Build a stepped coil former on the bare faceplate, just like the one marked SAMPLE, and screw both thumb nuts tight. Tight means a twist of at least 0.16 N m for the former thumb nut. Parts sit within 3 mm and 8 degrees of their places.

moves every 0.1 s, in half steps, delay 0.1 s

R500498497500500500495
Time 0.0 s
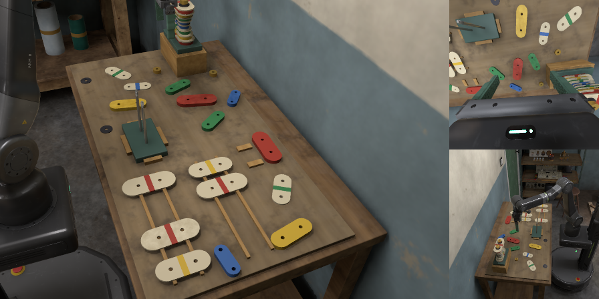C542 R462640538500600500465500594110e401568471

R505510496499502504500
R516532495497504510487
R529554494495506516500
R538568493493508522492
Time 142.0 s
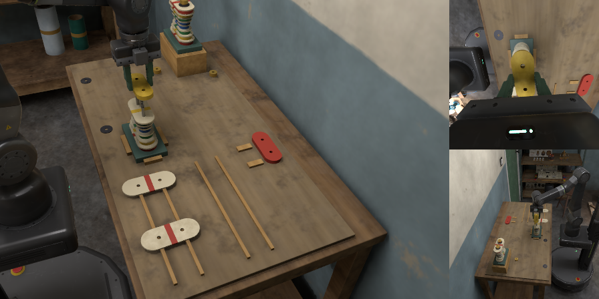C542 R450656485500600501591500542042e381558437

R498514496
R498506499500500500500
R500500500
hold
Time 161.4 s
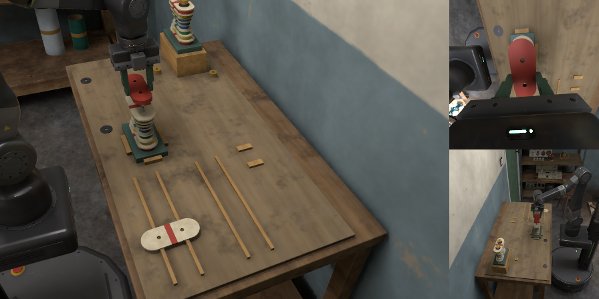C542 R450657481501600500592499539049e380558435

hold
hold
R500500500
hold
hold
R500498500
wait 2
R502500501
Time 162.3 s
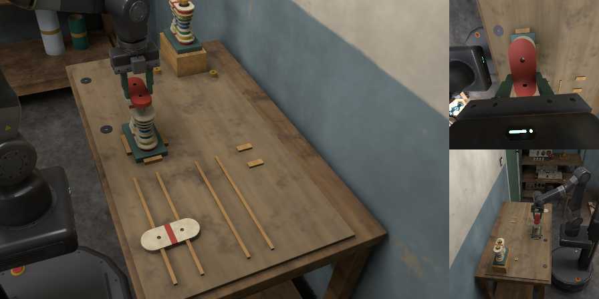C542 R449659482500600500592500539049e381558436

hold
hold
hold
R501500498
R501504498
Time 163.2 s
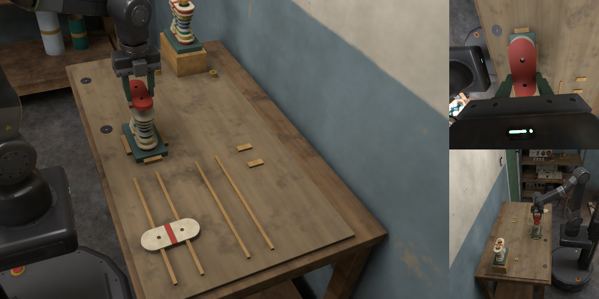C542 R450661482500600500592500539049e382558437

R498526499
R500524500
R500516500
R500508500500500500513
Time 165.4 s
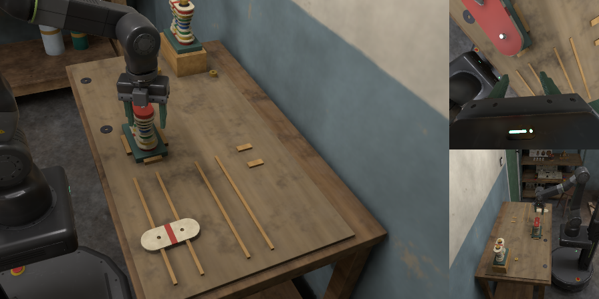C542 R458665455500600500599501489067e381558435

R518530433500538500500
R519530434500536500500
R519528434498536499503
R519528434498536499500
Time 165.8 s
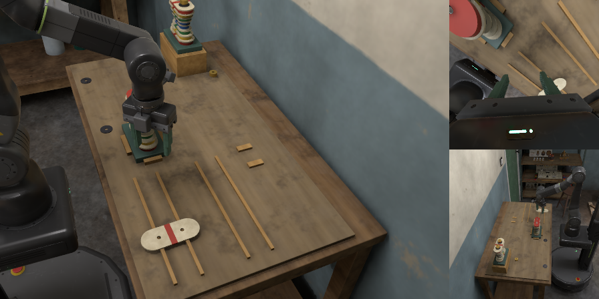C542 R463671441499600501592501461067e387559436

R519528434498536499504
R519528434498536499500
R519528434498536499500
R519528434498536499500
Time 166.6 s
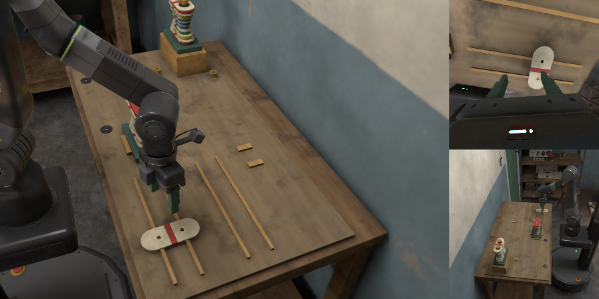C542 R471684411500600501557501418071e405562432

R513524452498526499500
R508526466498518499500
R506526482498512499500
R502516494
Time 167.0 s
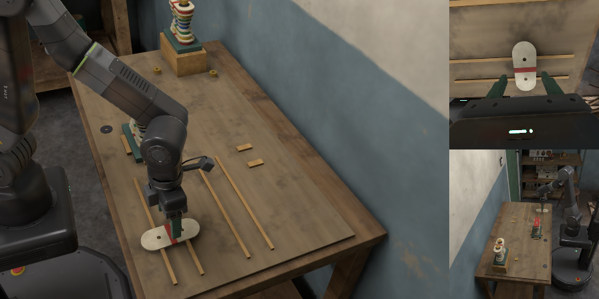C542 R474690402500600500542500409074e414565428

R498504499
R497500500
hold
hold
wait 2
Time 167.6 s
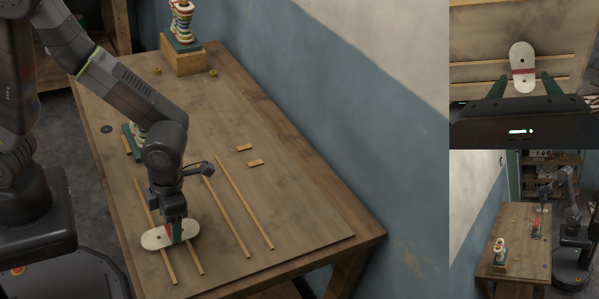C542 R474692401500600500541500409074e416566427

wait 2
R498516503
R498534503
R500536503
R499528502
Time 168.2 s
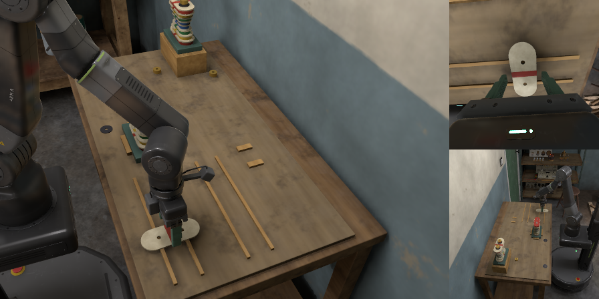C542 R474696402500600500541500409074e419567427

R497520500
R499510502
R499504502
hold
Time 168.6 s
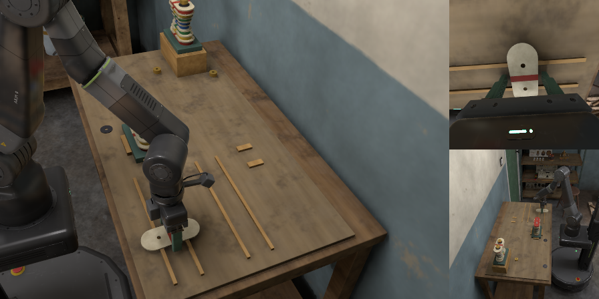C542 R474700402500600500541500409074e423568426

hold
R500498500500500500470
hold
hold
hold
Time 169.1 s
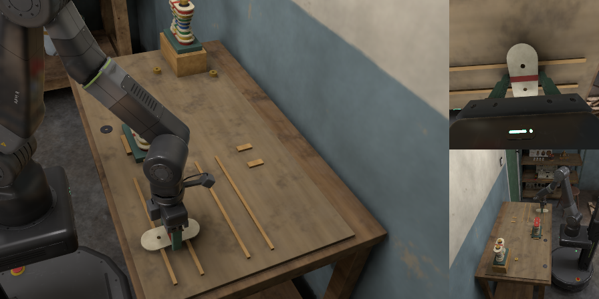C542 R475700402500600500541500409065e423569426

R497498500
hold
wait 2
R498472506500498500500
R494446515500492500500
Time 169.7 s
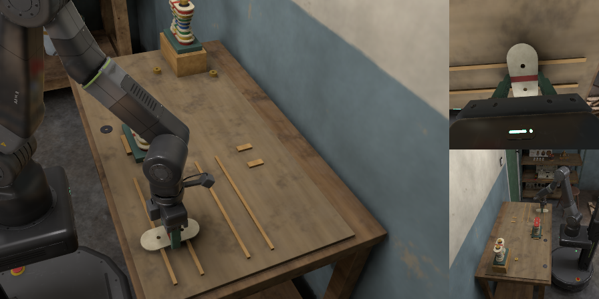C542 R474700402500600500541500409056e423569426

R486440535500482500500
R482444554500472500500
R481450566500466500500
R478454569502464501500
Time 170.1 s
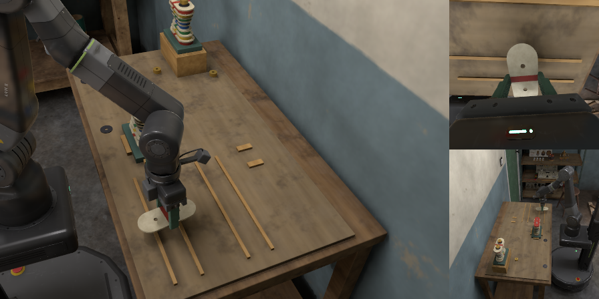C542 R473690407500600500550500413056e411564430

R477458568502464501500
R478458566500464500500
R480458567500464500500
R480456567503464500500
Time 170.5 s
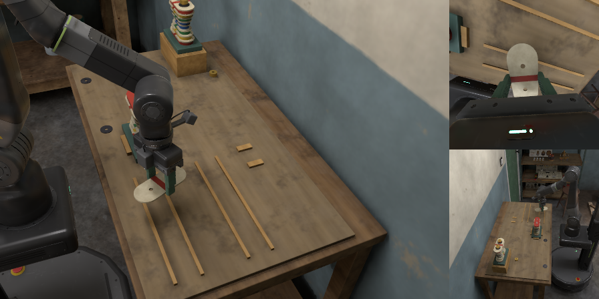C542 R467679424500600499574499432056e398560435

R480456567502464501500
R480458567502464501500
R480458567502464501500
R480458567502464501500
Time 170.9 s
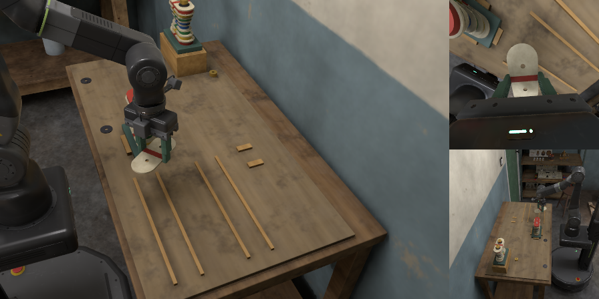C542 R463669439500600499589500455056e387559435

R480458567502464501500
R480458567502464501500
R480456567500464500500
R481458566500464500500
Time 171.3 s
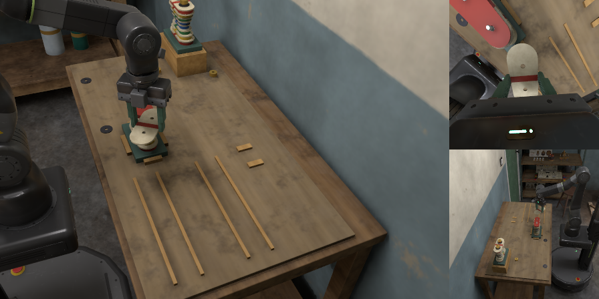C542 R458660453500600500598500482056e379558434

R481458566502464501500
R480458567502464501500
R481464568502464501500
R481474566502466501500
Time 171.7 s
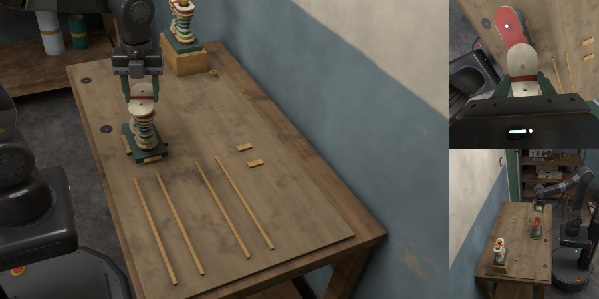C542 R454651468500600499600500509056e376558432

R482498564502466501500
R484524558502470501500
R488548539500480500500
R493556520501490498500
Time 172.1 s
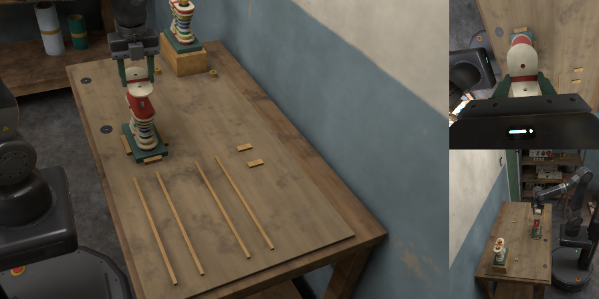C542 R450650482500600499594500534056e378558434

R498546506503496500500
R500530500
R498514499
R498504499
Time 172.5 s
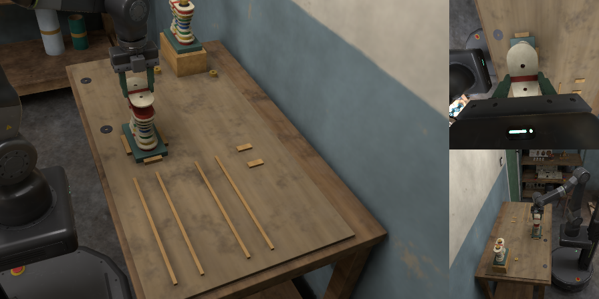C542 R449660485500600500592500539056e382558437

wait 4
R501500498
hold
hold
hold
R500500500
R500502500
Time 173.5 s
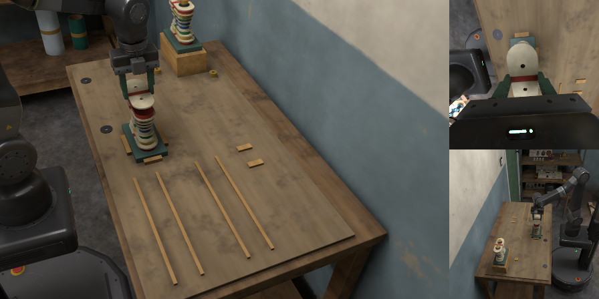C542 R449661484500600500592500539056e382559438

R501506498
R501510498
R498514499
R498514499
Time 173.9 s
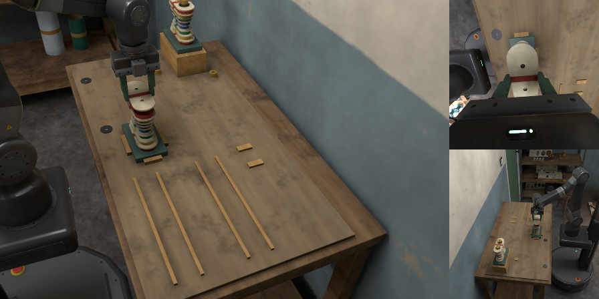C542 R449663484500600500592500539056e383559438

R500514500
R500512500
R498510499
R498508499500500500514
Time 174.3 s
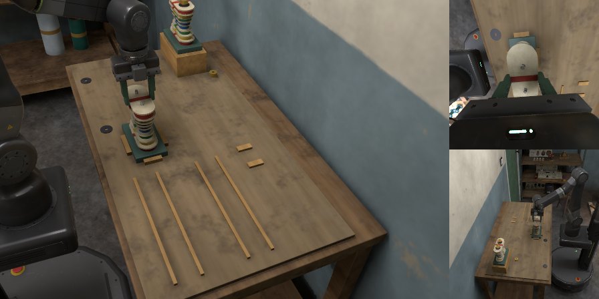C542 R449666484500600500592500539056e384559440

hold
hold
hold
hold
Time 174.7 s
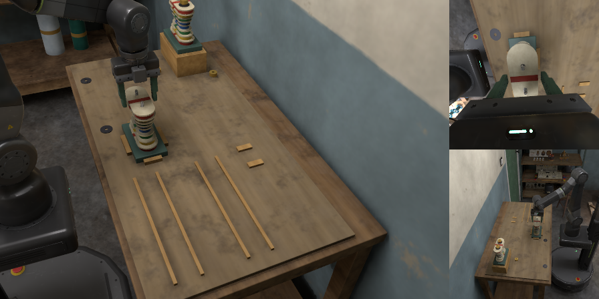C542 R449667484500600500592500539070e384559440

hold
R496474502500498500500
R486450505500494500491
R462448514500482500500
R440458527500472500483
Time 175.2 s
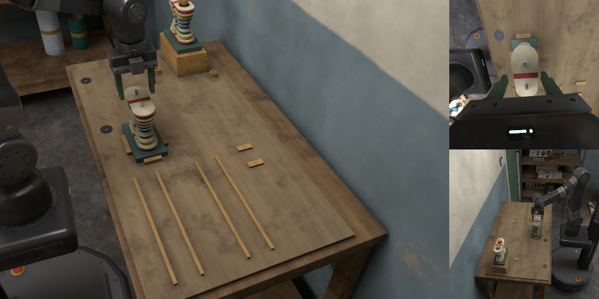C542 R447660485500600500591500542070e381558437

R428472533500466500500
R426490532499466502487
R426518532499466502500
R432542531502468501497
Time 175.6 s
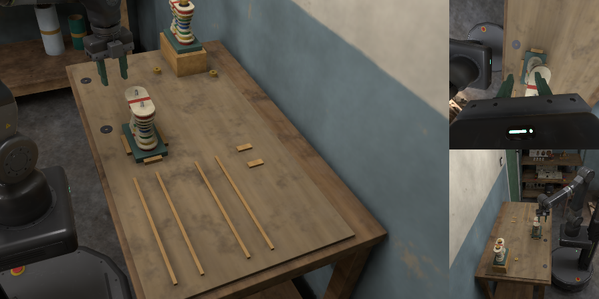C542 R433655491501600500579500561045e376558430

R446568525502474501500
R462588517502482501500
R477598510502490501500
R489598504500496500500
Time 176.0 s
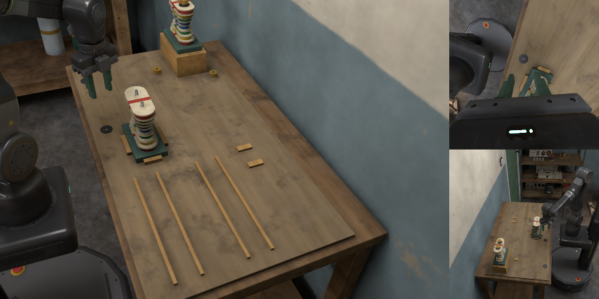C542 R420672497500600500565500576042e378558434

R496588499500498500500
R498574499
R501558498
R501542498
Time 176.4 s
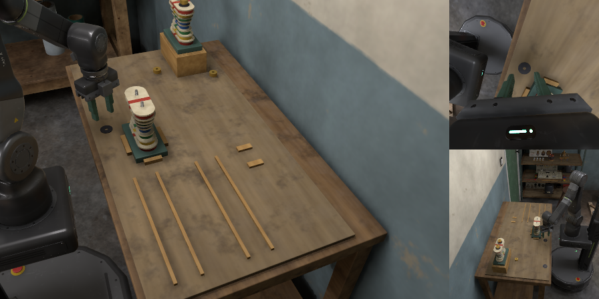C542 R419688498500600500564500577042e383560449

R500520497
R500504500
hold
hold
hold
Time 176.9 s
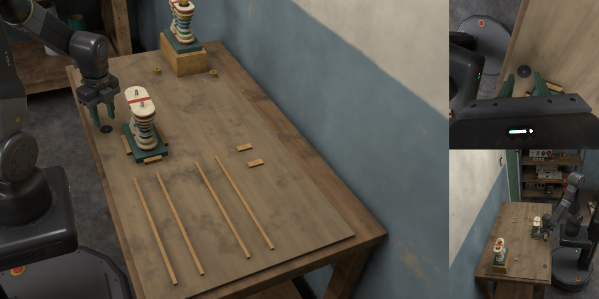C542 R419694498500600500564500577042e386561454

R501512498
R501526498
R500528500
R500522500
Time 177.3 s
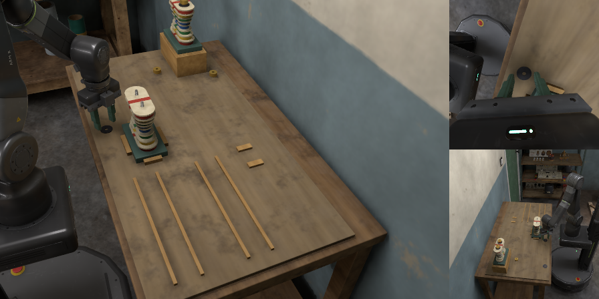C542 R419698498500600500564500577042e387562457

R501516498
R501512498
R500508497
R498504499
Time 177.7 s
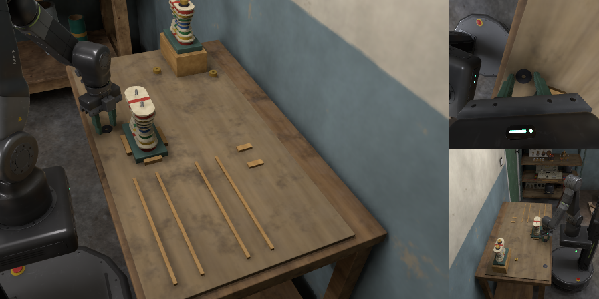C542 R420701498500600500564500577042e388563462

hold
R500500500
R500500500500500500480
hold
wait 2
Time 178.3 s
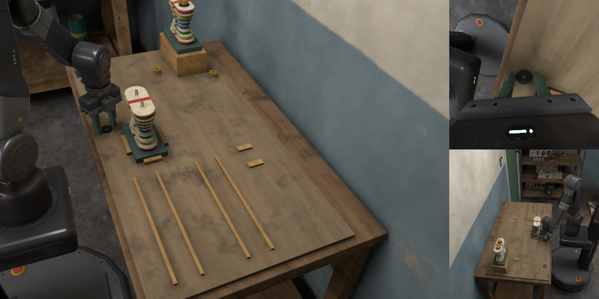C542 R419702498500600500564500577042e389563463

hold
hold
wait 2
R501476498
R501448498
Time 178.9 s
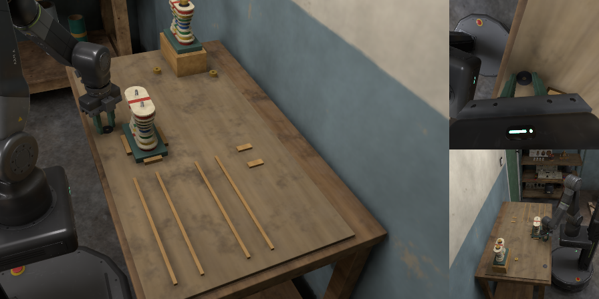C542 R419701498500600500564500577033e389563463

R500424497
R500412497
R505404496500502500500
R512404491499506502500
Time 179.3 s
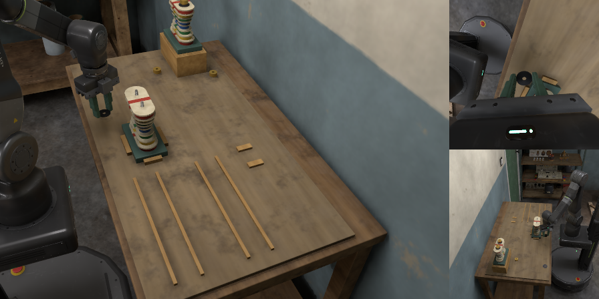C542 R420684498501600500564499577033e383559447

R521406486499510502500
R533412480500514500500
R548422473500520500500
R559434464498524499500
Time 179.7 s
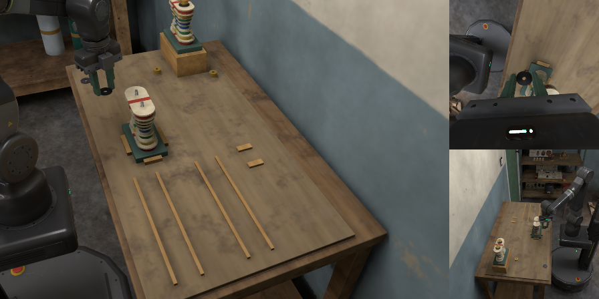C542 R424666495500600501569499572033e377558431

R568450459498528499500
R575466454500532500500
R576482455499532502500
R571496458497530500500
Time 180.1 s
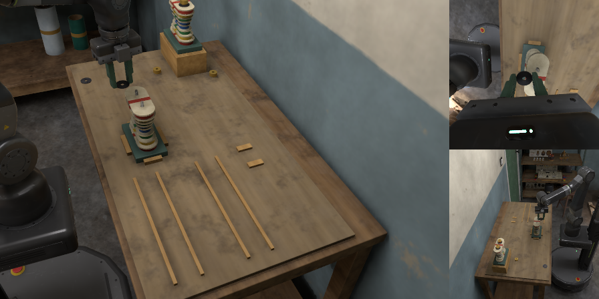C542 R438654486500600501583500556033e375558430

R557516468498524499500
R537532478500516497500
R518534489498508499500
R505526496
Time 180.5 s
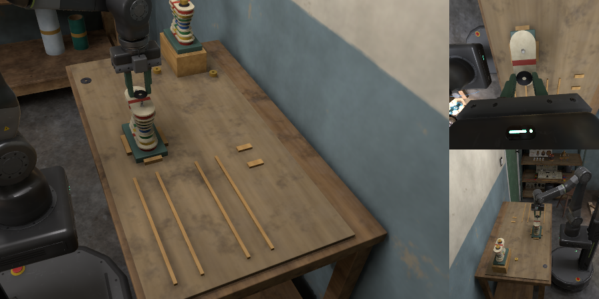C542 R451657479500600500592500540033e379558435

R501514498
R500504500501500498500
R498500499
hold
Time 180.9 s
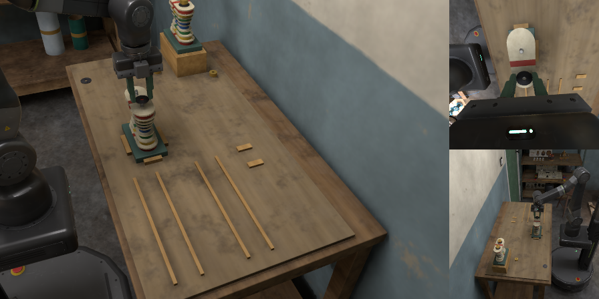C542 R452660479500600500592500539033e381558436

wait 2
R500502500
R500504500
R500508500
R500512500
